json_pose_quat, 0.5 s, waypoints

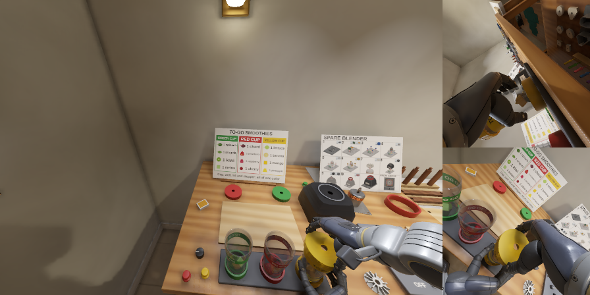R 362 -257 164, -1 0 -100, 98 21 -1, 83, tips 16 0 125, 25 98 126, 7 98 125, -10 42 56, -22 42 51. L 358 -258 67, 98 1 -18, -1 100 1, 57, tips 15 -10 125, 21 -82 125, 5 -84 126, -12 -86 121, -28 -87 109. Base. Camera 120 7 614, 86 8 -50, 9 -100 0
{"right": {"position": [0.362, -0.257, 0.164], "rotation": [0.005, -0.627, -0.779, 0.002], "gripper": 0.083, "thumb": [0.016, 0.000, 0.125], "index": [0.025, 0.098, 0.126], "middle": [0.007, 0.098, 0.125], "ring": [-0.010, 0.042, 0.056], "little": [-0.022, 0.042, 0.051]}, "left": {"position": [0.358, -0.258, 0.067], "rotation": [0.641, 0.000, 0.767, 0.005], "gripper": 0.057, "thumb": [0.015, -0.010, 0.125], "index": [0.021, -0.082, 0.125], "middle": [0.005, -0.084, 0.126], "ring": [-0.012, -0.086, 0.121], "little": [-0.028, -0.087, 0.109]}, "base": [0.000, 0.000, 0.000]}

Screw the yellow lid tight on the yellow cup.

{"right": {"position": [0.364, -0.259, 0.164], "rotation": [0.006, -0.664, -0.748, 0.002], "gripper": 0.093, "thumb": [0.016, -0.007, 0.125], "index": [0.026, 0.104, 0.125], "middle": [0.007, 0.104, 0.125], "ring": [-0.010, 0.041, 0.057], "little": [-0.022, 0.041, 0.052]}, "left": {"rotation": [0.642, -0.003, 0.767, 0.004], "gripper": 0.043, "thumb": [0.020, -0.070, 0.100], "index": [0.020, -0.046, 0.115], "middle": [0.005, -0.062, 0.120], "ring": [-0.012, -0.076, 0.121], "little": [-0.028, -0.086, 0.110]}, "base": [0.000, -0.001, -0.001]}
